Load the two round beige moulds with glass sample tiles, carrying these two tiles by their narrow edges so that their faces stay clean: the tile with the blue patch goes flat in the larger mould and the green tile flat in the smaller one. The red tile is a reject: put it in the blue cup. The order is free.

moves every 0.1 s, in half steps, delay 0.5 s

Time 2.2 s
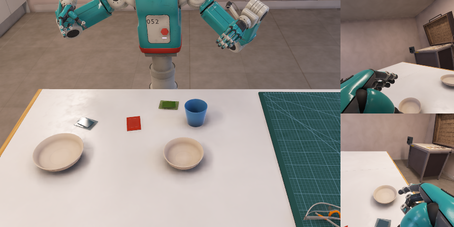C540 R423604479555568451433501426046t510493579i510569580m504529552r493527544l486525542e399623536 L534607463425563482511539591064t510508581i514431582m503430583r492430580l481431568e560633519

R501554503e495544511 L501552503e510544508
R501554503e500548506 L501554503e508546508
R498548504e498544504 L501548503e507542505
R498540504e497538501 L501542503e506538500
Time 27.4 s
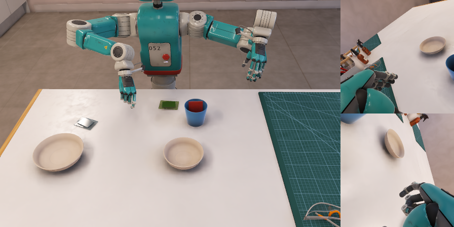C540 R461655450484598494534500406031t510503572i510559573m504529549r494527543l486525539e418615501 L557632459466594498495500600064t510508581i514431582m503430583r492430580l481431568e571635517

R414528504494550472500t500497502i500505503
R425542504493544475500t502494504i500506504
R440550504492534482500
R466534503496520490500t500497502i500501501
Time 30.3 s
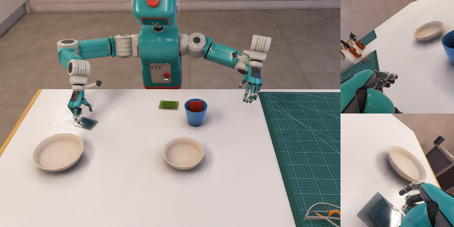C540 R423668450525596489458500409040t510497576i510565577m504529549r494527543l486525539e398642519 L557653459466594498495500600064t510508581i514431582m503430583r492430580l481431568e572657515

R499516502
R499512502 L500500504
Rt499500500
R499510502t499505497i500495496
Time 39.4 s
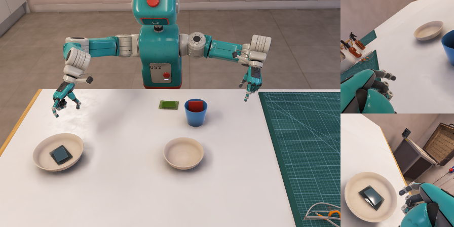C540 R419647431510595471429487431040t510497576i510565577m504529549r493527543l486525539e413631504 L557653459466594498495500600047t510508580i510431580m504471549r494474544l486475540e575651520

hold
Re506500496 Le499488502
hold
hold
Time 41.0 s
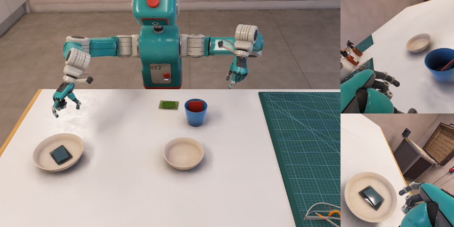C540 R419647431510595471429487431040t510497576i510565577m504529549r493527543l486525539e413631504 L542644462467595499499500600028t510495579i510443580m504471549r494474543l486474539e574642521

R501498503 L407532522499510497500t499510496i498490495m500500501r500500501l500500501
L411540522499508497500t499511497i499489499
L420554521501506498500m500500501
L430564519501506498500
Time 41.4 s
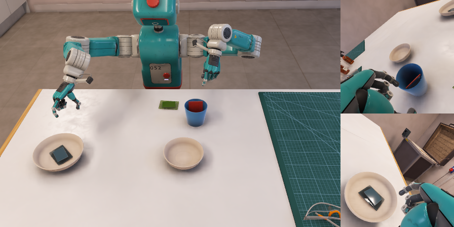C540 R419647431510595471429487431040t510497576i510565577m504529549r493527543l486525539e413631504 L521645467470595501505500600016t511487579i511452578m504471548r494473543l486474538e571639514

L451570514
L472568510500502500500
L489542506
hold
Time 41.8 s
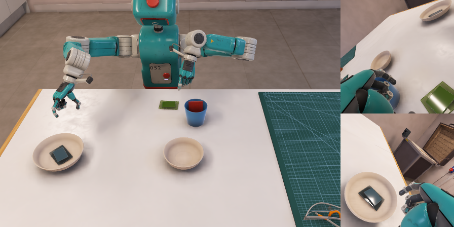C540 R419647431510595471429487431040t510497576i510565577m504529549r493527543l486525539e413630504 L502653471472596503511500599034t510499577i510439576m504471549r494473544l486474539e564636505

hold
hold
hold
hold
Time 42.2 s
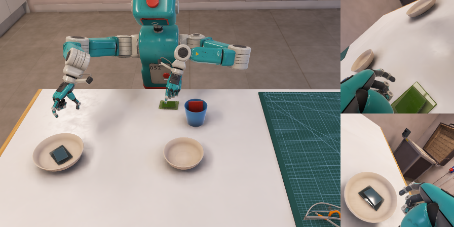C540 R419647431510595471429487431040t510497576i510565577m504529549r493527543l486525539e413630504 L493668474473596504514500599040t509503576i510435577m504471549r494473544l486474539e558640498

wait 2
L502518501
L504536502
L504534502
L501522503
L499516502
L499512502
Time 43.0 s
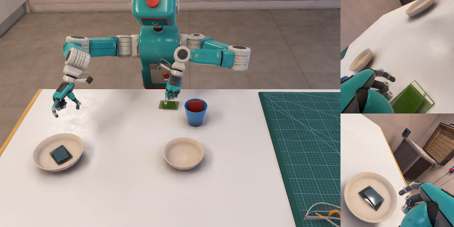C540 R419647431510595471429487431040t510497576i510565577m504529549r493527543l486525539e413630504 L493668474473596504513500599040t509503576i510435577m504471549r494473544l486474539e558641497

Lt500497499i500505497
L499508502t500494497i500506496
L499508502
Lt499494498i500504499
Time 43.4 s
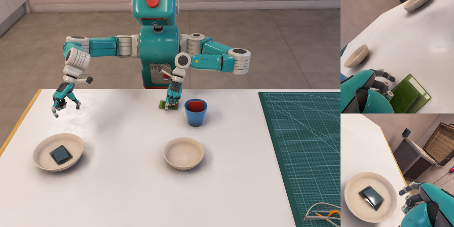C540 R419647431510595471429487431040t510497576i510565577m504529549r493527543l486525539e413630504 L493675474473596504513500599040t509503576i510435577m504471549r494473544l486474539e558645497

Lt499495500i500505500
Lt499495500
Lt499494500i500505500
Lt499497500i500502500
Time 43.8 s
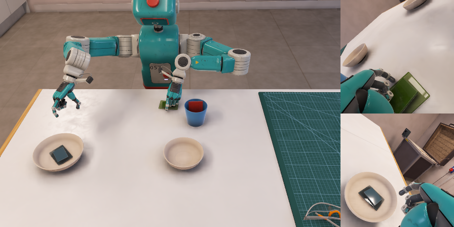C540 R419647431510595471429487431040t510497576i510565577m504529549r493527543l486525539e413630504 L493675474473596504514499599037t511502574i510439574m504471549r494473544l486474539e558645497

Lt499494500i501506499m500500499r500500499l500500499
Lm500500498r500500498l500500498
Lt499493499i501507499
Lm500500498r500500498
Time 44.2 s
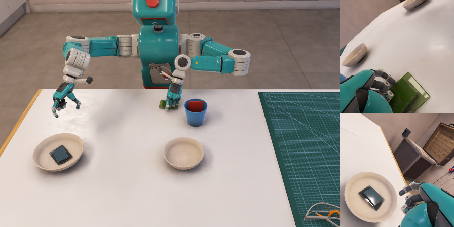C540 R419647431510595471429487431040t510497576i510565577m504529549r493527543l486525539e413630504 L493676474473596504513500599029t511496572i510443573m504471549r494473544l486474539e558645497

hold
Lt499493499i501509499m500500498r500500498l501499499
hold
L499498502t499492499i501511498m500500498r500500498l500500498
L499482502e500486500
L500460500t499490498i501513497m500500498l500500499e497474501
Re502508494 L502430490498498499500t499488498i501514497r500499499l500499499e495464502
L506410474496496500500e492458503
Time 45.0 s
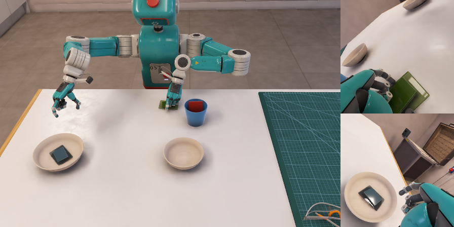C540 R419647431510595471429487431040t510497576i510565577m504529549r493527543l486525539e413630504 L493676474473596504513500599027t512494572i510443572m504471545r494473540l486474537e558646497

L511414448495490502500
L514428424493486501500
L517450405491484501500m500499499r500499499l500500499
L520468398491482501500
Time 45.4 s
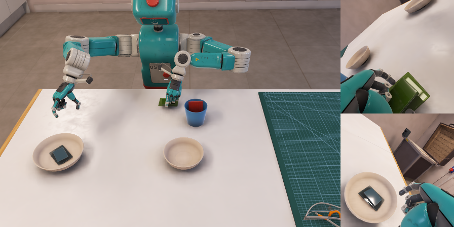C540 R419647431510595471429487431040t510497576i510565577m504529549r493527543l486525539e413630504 L493670473473596504513500599027t511494573i510443572m504471543r494473539l486474535e558643497

L522482394489480500500
L521492392490480498500
L521502392490480498500
L520510394490480498500
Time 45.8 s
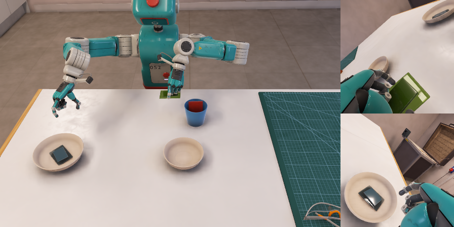C540 R419647431510595471429487431040t510497576i510565577m504529549r493527543l486525539e413631504 L495654460472596498505504600027t511494573i510444573m504471543r494472538l486473535e556635497

L519520395490480498500
L519528402488482497500
L516544420490486498500
L513556443492488499500
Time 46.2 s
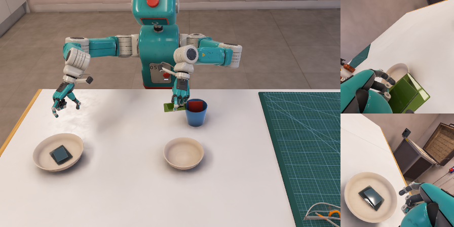C540 R419647431510595471429487431040t510497576i510565577m504529549r493527543l486525539e413631504 L499650436473596488492510599028t511494573i510444573m504470542r494471537l485473534e548635492

L508542471
L505518493
hold
hold
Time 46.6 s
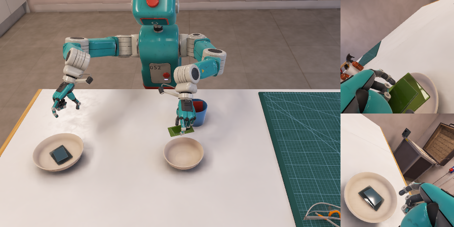C540 R419647431510595471429487431040t510497576i510565577m504529549r493527543l486525539e413631504 L503655414476595479479516596028t511494573i510444573m504470542r494471537l485473534e534637487

L502526512
L502548512503498499500
L504546510
L503530510502500501500
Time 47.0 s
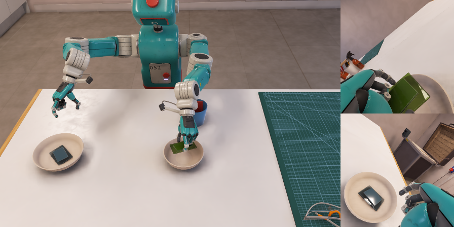C540 R418647431510595471429487431040t510497576i510565577m504529549r493527543l486525539e413631504 L504661407478594475475519595028t511494573i510444573m504470542r494471537l485473534e522641485

L503514510
hold
hold
hold
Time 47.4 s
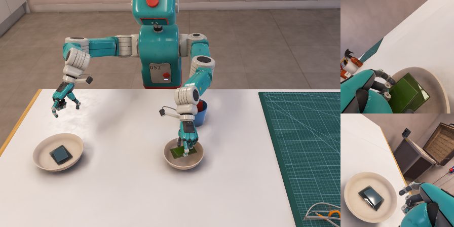C540 R419647431510595471429487431040t510497576i510565577m504529549r493527543l486525539e413631504 L504668407478595476474518595028t511494573i510444573m504470542r494471537l485473534e525644484

hold
Lt500494499i501507499
Lt501500500i500501500
Lt500502500i500498500
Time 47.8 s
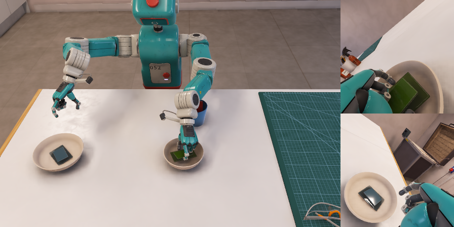C540 R418647431510595471429487431040t510497576i510565577m504529549r493527543l486525539e413631504 L504671407478595477475517595028t511494573i510444573m504470542r494471537l485473534e526646484

Lt500503500i500496500
Li500497500m500500501r500500501l500500501
Lt499502499m500501503l500501502
L504486512t499502500i500498501m500500504r500502503
L504462521m500500504r500501502l501501503
L505442535504500502500t501505504i500495504m500500504r500502503e528466505
L508434549506500502500r500501504l501500503
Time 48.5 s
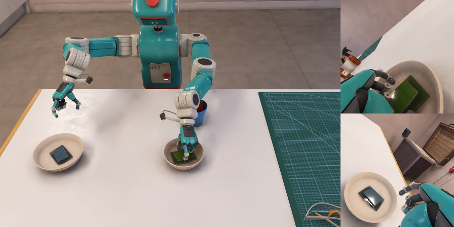C540 R418647431510595471429487431040t510497576i510565577m504529549r493527543l486525539e413631504 L504671407478595477475517595030t511496573i510442573m504470542r494471537l485473534e526646484

L510434560506500502500t500503502r500500501l500500501
L512436565507500503500r500500501l500500501
L511442563508500501500r500500501l500500501
L509450556508500501500
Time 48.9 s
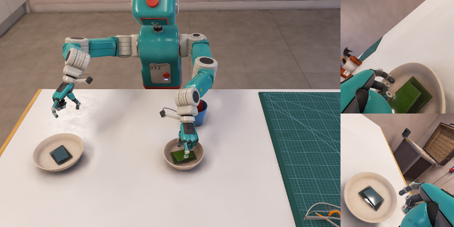C540 R418647431510595471429487431040t510497576i510565577m504529549r493527543l486525539e413631504 L505667408478595477475518595034t510499573i510439574m504471546r494473540l486474536e528644485

L507466542
L504484521
L501496507
hold
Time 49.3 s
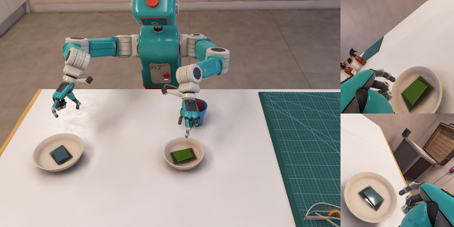C540 R419647431510595471429487431040t510497576i510565577m504529549r493527543l486525539e413631504 L506653419477595481474513596040t510503576i510435577m504471548r494473542l486474538e539636488

hold
hold
hold
L500500504
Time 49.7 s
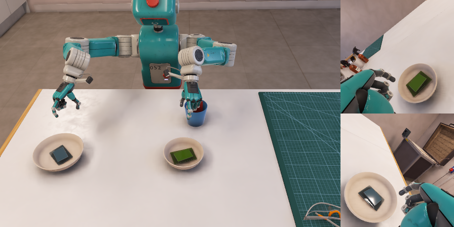C540 R419647431510595471429487431040t510497576i510565577m504529549r493527543l486525539e413631504 L508646428476596484474510596040t510503576i510435577m504471548r494474543l486474539e543633491

L500500506
hold
hold
hold
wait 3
